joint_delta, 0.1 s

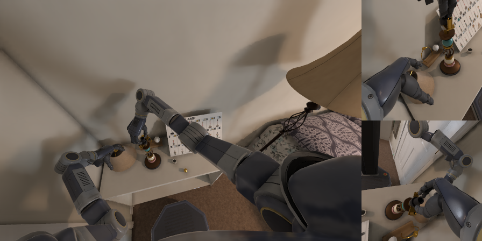R joints -22 64 -20 28 54 -99 -101, 491 110 331, 0 -1 -100, -71 70 0, 29, tips 15 25 125, 24 69 126, 7 69 125, -10 41 66, -21 39 60. L joints 15 14 17 83 33 -85 -54, 462 280 223, -9 -19 -98, -90 43 0, 96, tips 14 10 124, 24 -103 125, 6 -104 125, -10 -40 66, -22 -39 60. Torso joints 786. Base. Camera 109 -16 902, 62 -15 -77, -23 -97 0

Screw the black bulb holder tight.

R501497500505500499501499t500500500i500500500m500500500r500500500l501500500 Lt500499501i500500500m500500501r500500499l501500499 B500500500
